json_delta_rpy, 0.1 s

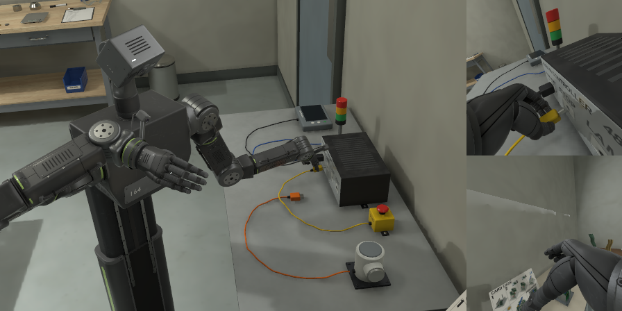R 452 -92 624, 52 66 -54, 85 -34 40, 81, tips 13 -10 103, 18 89 104, 3 90 105, -11 90 102, -24 88 86. L 93 737 61, 23 32 -92, 80 -61 -1, 14, tips 12 -25 104, 20 -51 105, 5 -52 105, -8 -36 47, -18 -35 43. Base. Camera 1172 -607 1224, -64 55 -54, 68 73 -6

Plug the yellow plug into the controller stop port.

{"left": {"position": {"x": -0.4, "y": 0.6, "z": 0.4}, "rotation": {"roll": -1.4, "pitch": 1.0, "yaw": 0.0}, "grip": 0.00}}
